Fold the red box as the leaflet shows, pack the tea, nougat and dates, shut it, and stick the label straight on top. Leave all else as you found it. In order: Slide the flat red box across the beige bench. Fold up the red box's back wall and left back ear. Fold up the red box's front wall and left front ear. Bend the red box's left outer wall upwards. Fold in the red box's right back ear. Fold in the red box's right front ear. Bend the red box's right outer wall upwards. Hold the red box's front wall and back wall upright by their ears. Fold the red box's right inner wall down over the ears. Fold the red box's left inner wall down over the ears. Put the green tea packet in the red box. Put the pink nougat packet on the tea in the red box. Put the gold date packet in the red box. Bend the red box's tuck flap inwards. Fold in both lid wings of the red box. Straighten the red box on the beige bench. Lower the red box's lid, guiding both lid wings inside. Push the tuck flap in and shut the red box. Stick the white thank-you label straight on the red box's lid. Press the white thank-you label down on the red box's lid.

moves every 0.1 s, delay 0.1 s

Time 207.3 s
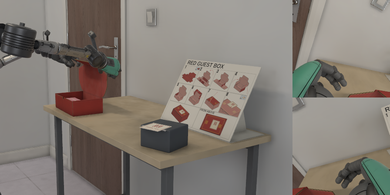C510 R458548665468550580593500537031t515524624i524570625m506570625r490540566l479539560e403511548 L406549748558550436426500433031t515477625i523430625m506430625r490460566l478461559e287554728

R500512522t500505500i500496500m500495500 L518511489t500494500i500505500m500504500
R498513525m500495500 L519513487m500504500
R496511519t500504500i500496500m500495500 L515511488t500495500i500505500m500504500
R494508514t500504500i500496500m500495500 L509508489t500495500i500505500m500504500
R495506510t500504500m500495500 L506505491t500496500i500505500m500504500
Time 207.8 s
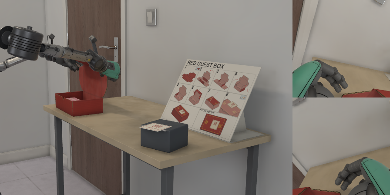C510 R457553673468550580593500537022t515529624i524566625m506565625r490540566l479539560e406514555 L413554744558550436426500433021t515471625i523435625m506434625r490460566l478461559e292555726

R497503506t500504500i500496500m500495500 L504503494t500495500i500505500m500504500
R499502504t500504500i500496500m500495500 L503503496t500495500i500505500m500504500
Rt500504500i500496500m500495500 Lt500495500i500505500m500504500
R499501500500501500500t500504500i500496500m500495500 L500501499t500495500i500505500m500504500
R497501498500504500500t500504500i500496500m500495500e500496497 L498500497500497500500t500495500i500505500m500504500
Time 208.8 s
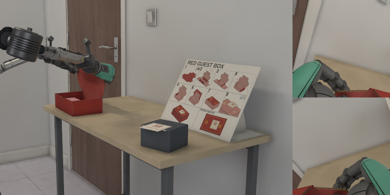C510 R451556675477550583597501526002t515537625i524553625m507555625r490540566l479539560e403520553 L413557738566551444435500424000t514460625i524447626m506444626r490460566l478461559e288560719

R482500498500518500500t501512497i499498499m499493498r500500498l500500498 L490501484499484499500i498508496m499509495r500500497l501500497
R478501500501521500500t502517494i498495498m499490496r500500497 L489501480499480499500t503483493r500500497
R476502503501521499500t503515494i498493497m499488494r500500497l501500497 L491502476499480500500r500500497l501500498e498517453
R475502508501519500500t504512495m499486493r500500497e486537517 L496502474499482500500t504485494i498510496r500500497l500500498e500511461
R476502513501516500500i499491496r500500497l501501497e489535523 L501502474499485500500e503507470
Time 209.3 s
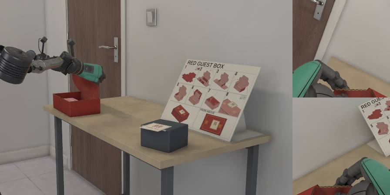C510 R444556674504551586600499495000t513543623i523554625m506557626r490540563l479539557e396532552 L408557732579550466460500408000t513456623i524446626m506442626r490460561l479461556e285568702

R480503516501512501500i498489496m500489495r500500497 L505503477499489500500i497512496r500499497l500500498e505505477
R484503515501507501500t501514495i498491497m500491496r500500497l500500498 L506502482500493500500m500506498l500499498e505502488
R485504515501503501500t501516494i498491497r500501497l500500498 L506504483500497500500t500482493m500506497r500499498e502501495
R481510510502499498500 L500510482501501497500e488500500
R475517503504497495500 L491518480502503494500r499499498l500499499e471499501
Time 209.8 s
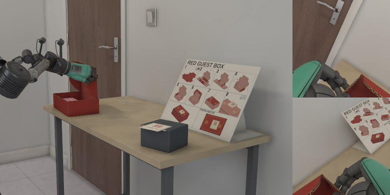C510 R438557676526549583596498471001t517541624i524558626m506556626r490541558l479540553e391545560 L408558725586549485482502402003t519458624i525439628m506442625r490459558l479460553e284570692

R472526499505496494500r500501498l500501498 L486526479503504493500e463498499
R474532498505496494500 L486531480503504493500e466498491
R479535499503495495500 L490534484503504494500e472497489
R485536500502495496500r499501499l500501499 L494533487502504496500e479496492
R487537501501496498500 L495535490501504498500e484496496
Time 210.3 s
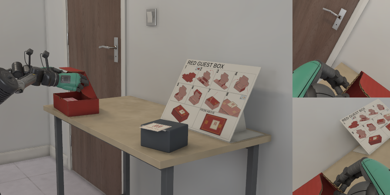C510 R429564672532537587595487471002t519544623i525562627m508560628r490542556l478541551e383549554 L399565719592537489483513402004t519457624i527436628m507440626r490458556l478459552e270569687

R487533501501496499500 L495532492501504499500e487498498
R488526502500496500500 L497524495501503499500e492499499
R494519501500498500500 L499510499501502498500t499496498i497510497m500501500r500499500e497499501
R496515501 L499505500t499494497i497510496m500502499e498499501
Lt500493497e499499502
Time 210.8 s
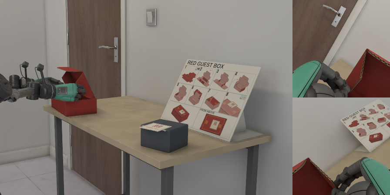C510 R426573671533531589594482472001t522544623i525562627m508560628r490542556l478542551e378552553 L397577716593533487481517403000t517451622i524445627m506448623r490458556l478459552e264568683

Lt500491496i497511496m500503499
Lt500490496m500503499
L501501500
Lt499498498i499505497m500497500r500500502l500500501
L501500501t498517502i501488501m500485503r500503503l501501504
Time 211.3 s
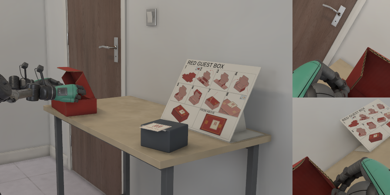C510 R426573671533531589594482472001t522544623i525562627m508559628r490542556l478542551e378551553 L397577716593533487480516403000t517451622i524445626m506448623r490458557l478459552e264568684

Lt498527502i501481500m500482502r500503506l501502507
Lt498530502i500480500m500479502r500501507
Li500484498l500501504
Lt500508500i499490498m500493500r500499503
Li499494498r500500502
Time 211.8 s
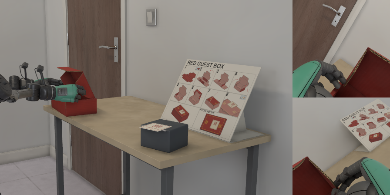C510 R426573671533531589594482472001t522544623i525562627m508559628r490542556l478542551e378551553 L397577717593533487480516403046t514483624i524420625m506423626r490460565l478461559e264568684

Li499498499
hold
Li500502500
L501500502i500503501
L501499502i501504501
L498494502i501504501
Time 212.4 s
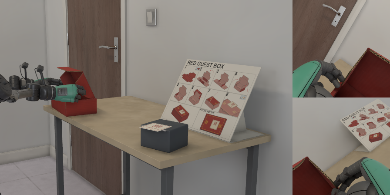C510 R426573671533531589594482472001t522544623i525562627m508559628r490542556l478542551e378551553 L397577717593533487480516403047t515483624i523420625m506423625r490460566l478461560e264568684

L495487501i501503501
L492484502i500503500
L490483505i500503500
L487485513e486493519
L485487520501501501500e484490526
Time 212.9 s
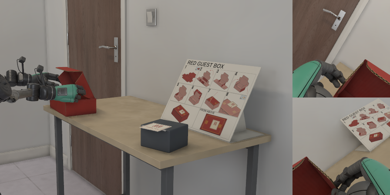C510 R426573671532531589594482472001t523544623i525561627m507559628r490542556l478542551e378551553 L393569719593533487480516403045t515483624i524424625m506423625r490460566l478461560e261566688

L488480517503505508500i500499500e485481552
L492470509506510517500e493467581
L494465503507514523500
L494465502507515524500
L495465502508514524500
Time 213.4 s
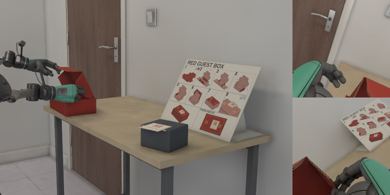C510 R426573671532531589594482472001t523544623i525561627m507559628r490542556l478542551e378551553 L387556724579557477462517409045t515483624i524423625m506423625r490460566l478461560e256553720

L496465502508514524500
L498467501508514524500
L502469498508514524500
L514477488509515522500
L528484478509515520500
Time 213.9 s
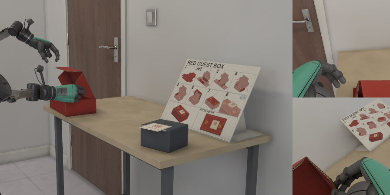C510 R426573671532531589594482472001t523544623i525561627m507559628r490542556l478542551e378551553 L385539723537589473433505426045t515483624i524423625m506423625r490460566l478461560e278532745

R497511501 L538491470510514518500
L543495466511514516500
L544498465511514515500
L543499466511513515500
L541502467510511514500
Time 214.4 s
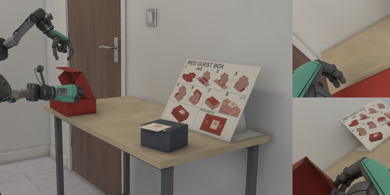C510 R426573671532531589594482472001t523544623i525561627m507559628r490542556l478542551e378551553 L404537708503599483418493443045t515483624i524423625m506423625r490460566l478461560e312530741

L538507469508509511500
L530513475504506506500
L520517482
L510513491500500499500
hold
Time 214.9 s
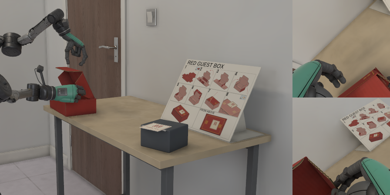C510 R426573671532531589594482472001t523544623i525561627m507558628r490542556l478542551e378551553 L419543695487599494413486453045t515483624i524423625m506423625r490460566l478461560e335524727

hold
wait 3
L501501501
hold
L501500501
hold
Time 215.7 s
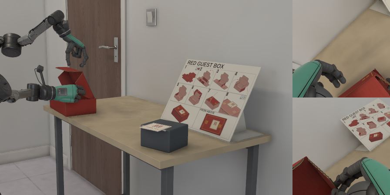C510 R426573671532531589594482472001t523544623i525561627m507558628r490542556l478542551e378551553 L419543695488599494413487452045t515483624i524423625m506423625r490460566l478461560e335524727

hold
R497510501t496509496i497489496m498489495 L495509500500497500500
R498510501t498504499i499496499m499496498 L491516499500495500500
R499509500t500499500i500501500m500501500 L493517499
R499506500t500499500i500501500m501502500 L498511500
R498498498t500498500i500501500m501502500 L500506500
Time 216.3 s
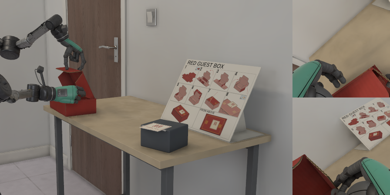C510 R426575671531532589595483473003t523543623i525563627m507559627r490542556l478542551e378551553 L416549694489599493415487449045t515483624i524423625m506423625r490460566l478461560e333528727

R497489496t500497500i500501500m500503500
R497483492t499494500i499503499m500506500r500500501l500500501
R499482488t496487501i499507498m499511499r500500503l500499504
R504485482t494482501i499511497m499516498r500499503l501497504 Lt502501501
R510490477498498500500t495480501i499514498m499518497r500498506l501499504
